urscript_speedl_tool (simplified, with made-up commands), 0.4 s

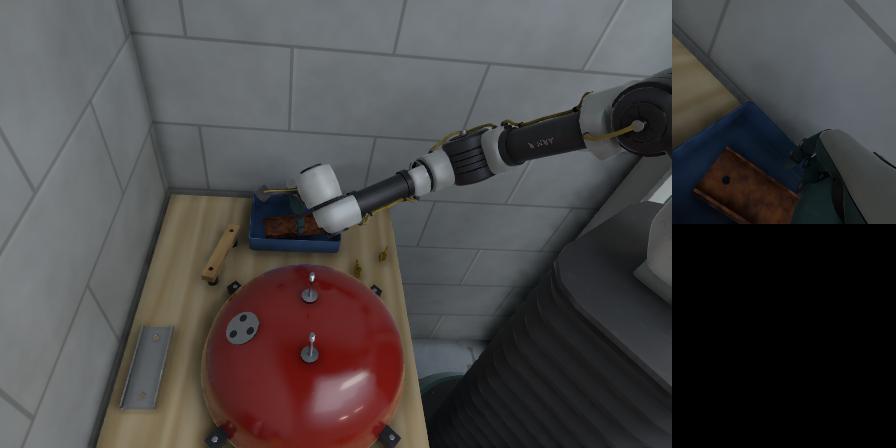R -11 760 701, 0 100 1, -24 -1 97, 49, tips 15 3 124, 15 89 125, 6 44 74, -10 40 65, -22 39 58. Base. Camera 808, 8 74 66, 99 -11 0

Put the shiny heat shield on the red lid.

speedl(in_tool([0.066, 0.006, -0.076, -0.15, 0.19, -0.49]), a=5)
rq_move(128)
set_thumb([0.000, 0.000, 0.000])
set_index([0.000, 0.000, 0.000])
set_middle([0.000, 0.000, 0.000])
set_ring([0.000, 0.000, 0.000])
set_little([0.000, 0.000, 0.000])
set_base([0.000, 0.000, 0.000])
